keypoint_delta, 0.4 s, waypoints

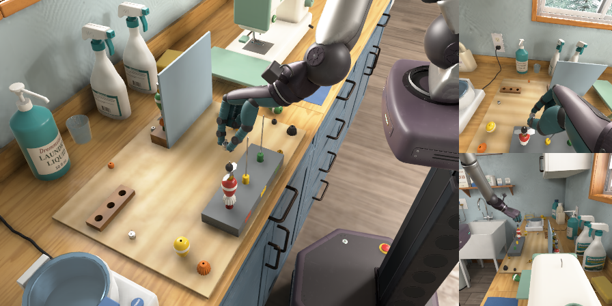R -2 521 566, -35 87 -36, -72 0 70, 2, tips 15 35 125, 16 58 126, 7 44 66, -10 41 59, -21 41 53. Base. Camera 1608, 0 70 72, 100 0 0

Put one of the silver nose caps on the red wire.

R515500493501501501507501494t501509498i501492498m500500500r500500500l501500501 B500500500
